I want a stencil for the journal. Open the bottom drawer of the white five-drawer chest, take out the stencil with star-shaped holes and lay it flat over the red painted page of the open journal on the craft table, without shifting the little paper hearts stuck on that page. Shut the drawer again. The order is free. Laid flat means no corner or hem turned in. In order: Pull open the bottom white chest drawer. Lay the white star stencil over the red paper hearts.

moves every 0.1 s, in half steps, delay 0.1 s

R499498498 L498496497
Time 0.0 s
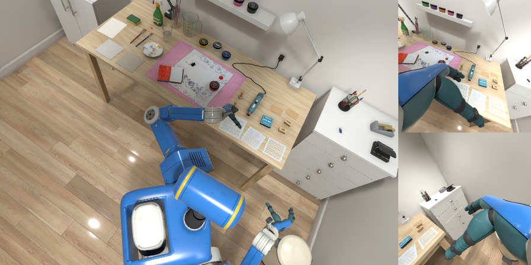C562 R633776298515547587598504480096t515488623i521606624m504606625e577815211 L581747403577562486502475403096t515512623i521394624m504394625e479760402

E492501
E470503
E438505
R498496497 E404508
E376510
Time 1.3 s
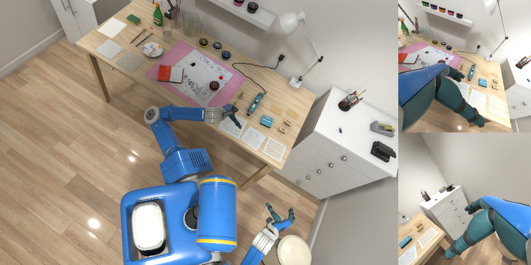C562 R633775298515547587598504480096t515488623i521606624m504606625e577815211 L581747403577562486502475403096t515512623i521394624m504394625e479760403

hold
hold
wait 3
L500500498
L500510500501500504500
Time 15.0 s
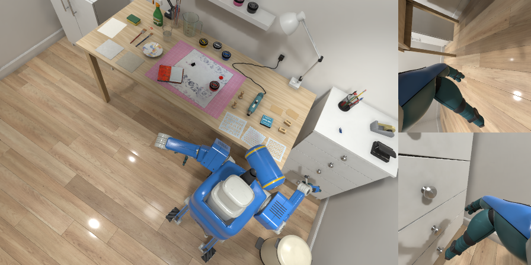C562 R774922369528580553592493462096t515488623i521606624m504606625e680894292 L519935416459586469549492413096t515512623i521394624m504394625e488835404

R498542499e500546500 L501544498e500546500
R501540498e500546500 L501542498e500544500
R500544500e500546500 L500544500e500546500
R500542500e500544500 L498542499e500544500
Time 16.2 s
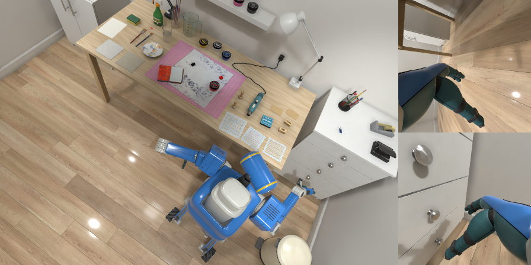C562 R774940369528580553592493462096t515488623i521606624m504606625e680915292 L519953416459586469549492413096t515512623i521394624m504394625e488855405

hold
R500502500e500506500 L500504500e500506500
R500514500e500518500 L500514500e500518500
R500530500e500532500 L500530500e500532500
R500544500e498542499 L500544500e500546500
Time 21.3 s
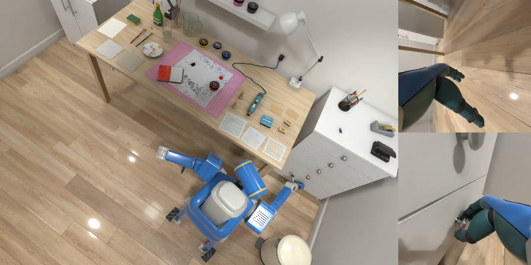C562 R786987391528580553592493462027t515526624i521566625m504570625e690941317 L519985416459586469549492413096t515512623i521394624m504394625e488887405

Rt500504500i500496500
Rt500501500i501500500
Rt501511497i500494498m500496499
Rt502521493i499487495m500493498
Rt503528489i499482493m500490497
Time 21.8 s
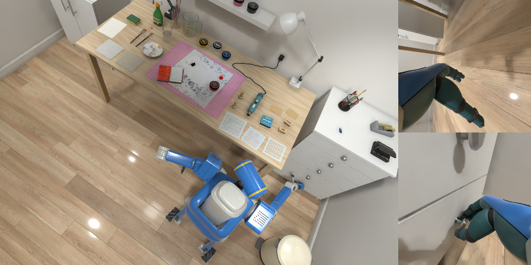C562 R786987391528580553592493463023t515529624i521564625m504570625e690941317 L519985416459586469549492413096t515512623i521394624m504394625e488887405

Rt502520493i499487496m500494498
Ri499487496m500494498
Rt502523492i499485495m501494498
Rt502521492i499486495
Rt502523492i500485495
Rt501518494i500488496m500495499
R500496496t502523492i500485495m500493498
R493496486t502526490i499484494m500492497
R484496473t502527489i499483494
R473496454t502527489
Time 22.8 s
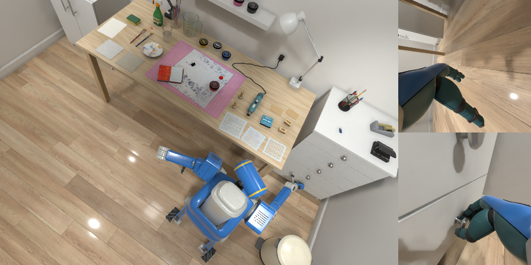C562 R786987390528580553592493463020t516531624i522563625m504568625e689941317 L519985416459586469549492413096t515512623i521394624m504394625e488887405

R464496436500502500500
R456496424
R454496420
R452496420
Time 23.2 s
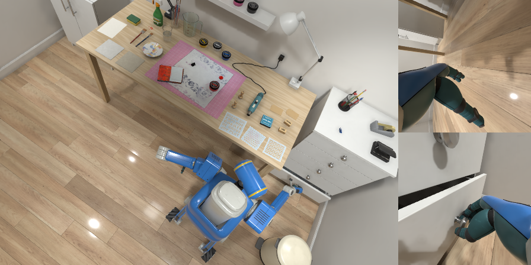C562 R778987379528580553592493462019t517531624i523563625m504568625e680948303 L519985416459586469549492413096t515512623i521394624m504394625e488887405

R453496418
R453496418
R452496420
R452496420
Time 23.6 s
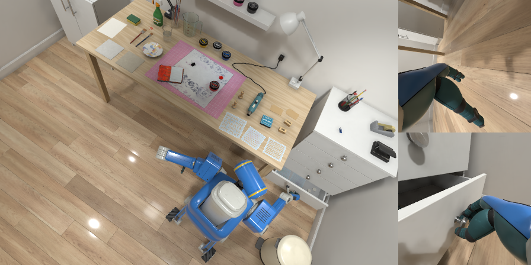C562 R770987366528580553592493462019t517531624i523563625m504568625e672950292 L519985416459586469549492413096t515512623i521394624m504394625e488887405

R452496420
R452496420
R452496420
R454498423
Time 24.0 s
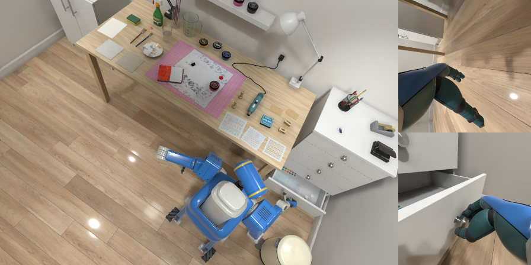C562 R761987351528580553592493462019t517531624i523563625m504568625e662951279 L519985416459586469549492413096t515512623i521394624m504394625e488887405

R458498429
R463498438
R469496448
R477496460
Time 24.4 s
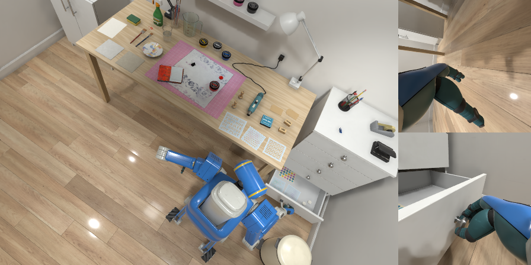C562 R752987337528580553592493462019t517531624i522563625m504568625e651949268 L519985416459586469549492413096t515512623i521394624m504394625e488887405

R485498471
R492498483
hold
hold
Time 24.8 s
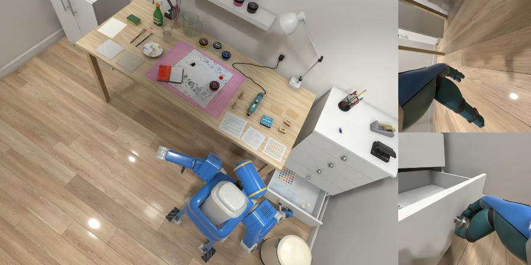C562 R749987332528580553592493462019t517531624i522563625m504568624e647947264 L519985416459586469549492413096t515512623i521394624m504394625e488887405

hold
R500498500
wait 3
Rt501516495i498489497m500495499
Rt500503500i500498500m500499500
Rt500498500i500502500m500502500
Rt500497500i501504500m500504500
Rt500491500i500508500m500508500
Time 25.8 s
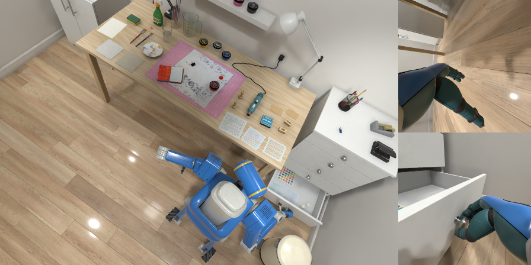C562 R749987332528580553592493462023t517529624i522565625m504569625e647947264 L519985416459586469549492413096t515512623i521394624m504394625e488887405

Rt499486500i499513500m500512500
Rt499489500i499510500m500507500
Rt499494500i499507500m501501500
Ri499504500
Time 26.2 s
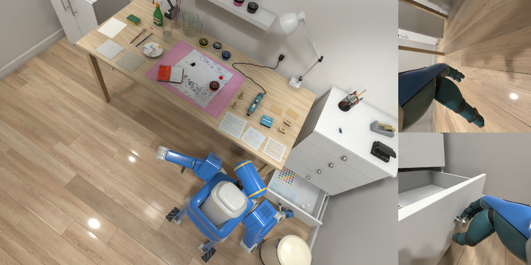C562 R749987332528580553592493462046t516517624i522576625m504580625e647947264 L519985416459586469549492413096t515512623i521394624m504394625e488887405

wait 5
Ri500499500
hold
R499498497
R496498489i501499500
R491496482
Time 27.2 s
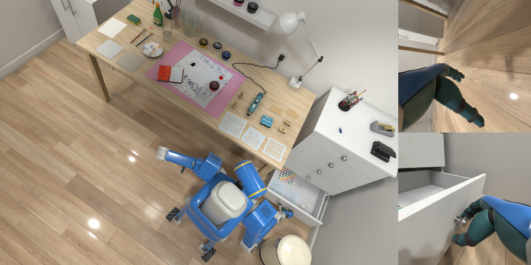C562 R749987332528580553592493462047t515516624i521578625m504577625e647947264 L519985416459586469549492413096t515512623i521394624m504394625e488887405

R486492478i500499500
R487490481
hold
hold
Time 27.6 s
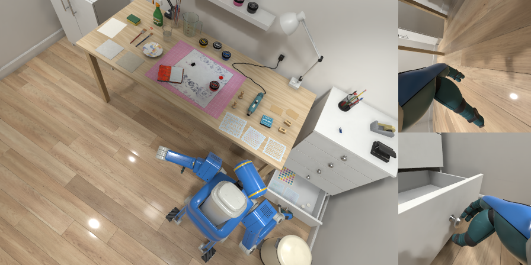C562 R747986328528580553592493462046t515516624i521578625m504577625e644946261 L519985416459586469549492413096t515512623i521394624m504394625e488887405

R501498498
hold
hold
hold
R500500500
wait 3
R500496500 L500496500
R500486500e501486498 L500486500e500488500
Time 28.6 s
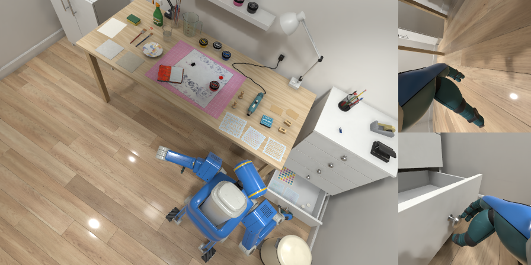C562 R746986328528580553592493462046t515516624i521577625m504577625e644945260 L519985416459586469549492413096t515512623i521394624m504394625e488887405

R500470500e501470498 L500468500e500470500
R500454500e501456498 L500452500e500454500
R500444500e502452496 L500442500e499446502
R501442498e502452496 L500442500e499446502
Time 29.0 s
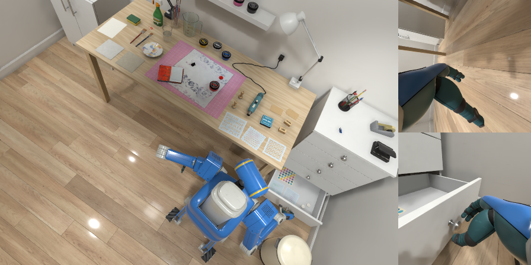C562 R746980328528580553592493462046t515516624i521577625m504577625e644941260 L519978416459586469549492413096t515512623i521394624m504394625e488882405

R501448498e501454498 L500448500e499450502
R500454500e500456500 L500454500e500456500
R500458500e499456502 L500456500e500458500
R500458500e499456502 L500456500e500458500
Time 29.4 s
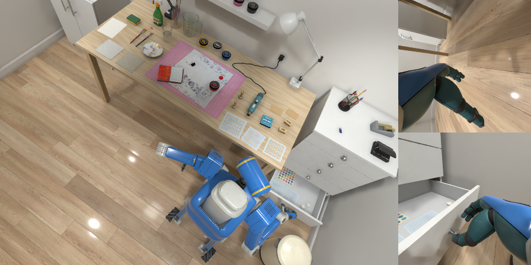C562 R746970328528580553592493462046t515516624i521577625m504577625e644931260 L519968416459586469549492413096t515512623i521394624m504394625e488871405

R500464500e498456504 L500462500e501464498
R500476500e498468504 L500476500e502478496
hold
hold
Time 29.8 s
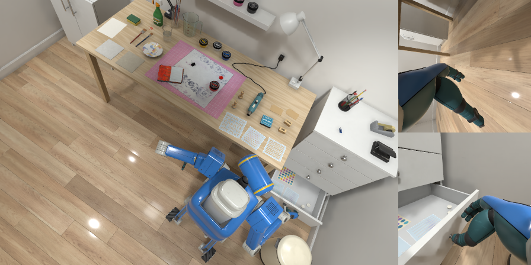C562 R746964328528580553592493462046t515516624i521577625m504577625e644923260 L519963416459586469549492413096t515512623i521394624m504394625e488864405

hold
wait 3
Rt500497501i500505501m500494498
Rt500488501i498514501m500482487
Rt500479500i496522500m501470469
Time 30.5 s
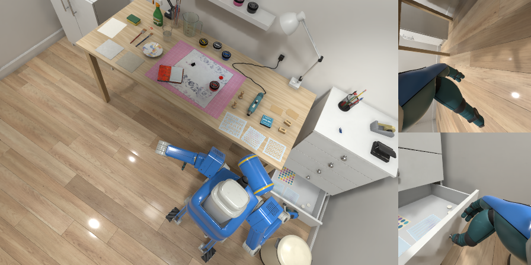C562 R746964328528580553592493462047t515515625i521578626m505576625e644923260 L519963416459586469549492413096t515512623i521394624m504394625e488864405

Rt500477498i495520498m501475460
Rt500482497i496514497m502486468
Ri498507498m501495483
Rt500496499m500498493
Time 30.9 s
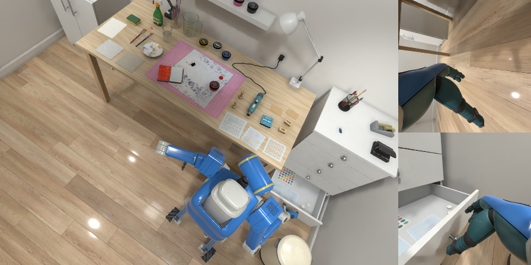C562 R746964328528580553592493462067t515492624i516602625m506545584e644923260 L519963416459586469549492413096t515512623i521394624m504394625e488864405

Rm500499494
hold
R496488503t500508502i500495502
R490472506496500503500
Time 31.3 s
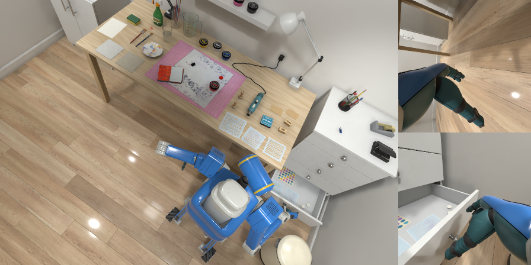C562 R746964328528580553592493462072t515488623i515606624m506543575e644923260 L519963416459586469549492413096t515512623i521394624m504394625e488864405

R483456518491502505500
R478446536488502506500i500498501
R478450560485502508500t500506501i500493502m500500499e530520541
R482466584483504512500t500502501i500498501m500501500e548528567
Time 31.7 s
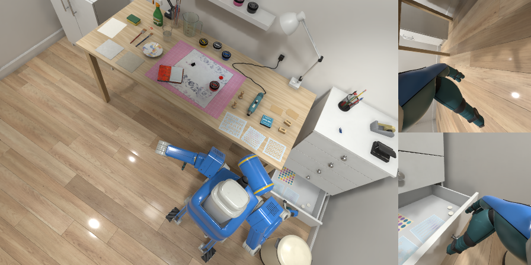C562 R743957331527583549592493461062t515495625i515601625m506543574e645924262 L519963416459586469549492413096t515512623i521394624m504394625e488864405

R488484600481504513500t500507501i500493501m500500498e557532591
R489492608481504513500t500512501i500489501m500500497e559530605
R492500607479504512500t500518501i500484502e556522611
R492510607479504512500i500489501m500500497e553514613
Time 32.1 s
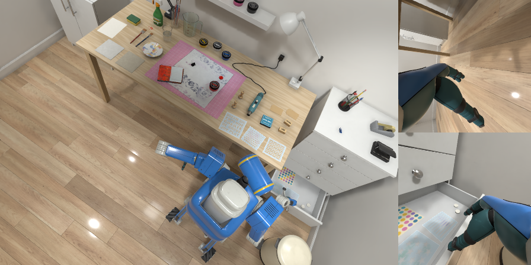C562 R740953352520591536591496459044t515506626i516586628m506543572e658930283 L519963416459586469549492413096t515512623i521394624m504394625e488864405

R494528601478504514500t500507500i500497500m500500497e547506611
R495548590475506515500t500485498i499518497m500500503e556494597
R498566574473506516500t500494498i499507497m500499504e559484581
R502578556473506516500t500484498i499518497e551482570
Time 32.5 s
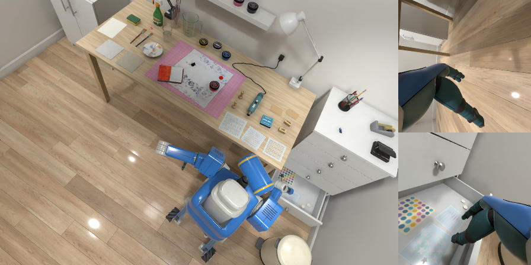C562 R739959368513597522590498457034t515513626i516579629m506543570e665931299 L519963416459586469549492413096t515512623i521394624m504394625e488864405

R503580541478504514500t500489499i500512497m500501502e548480558 L501498498
R501572531483504512500m500501501e539482549
R503556521487502509500
R500542518489502508500
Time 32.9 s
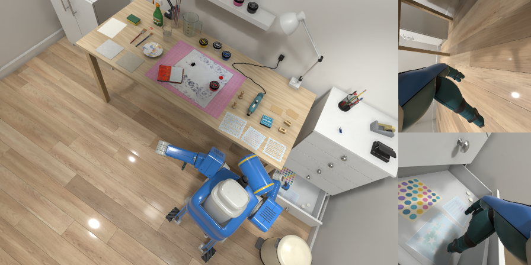C562 R739974377504600505589499454059t515496625i515597626m506543574e675927311 L519963416459586469549492413096t515512623i521394624m504394625e488864405

R501526512493502506500e515488525
hold
hold
hold
